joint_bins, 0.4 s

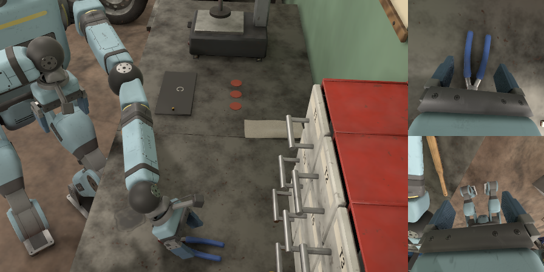R joints 104 20 -85 94 -76 99 -104, 556 -32 290, 0 0 -100, 0 -100 0, 94. L joints 82 -9 -93 22 50 -69 -103, 897 83 41, 51 38 -77, 59 -81 0, 82. Torso joints 230. Camera 1359 -278 951, -55 48 -69, 65 76 1

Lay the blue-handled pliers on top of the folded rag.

128 128 128 128 128 128 128 255 123 122 128 116 126 135 126 221 128
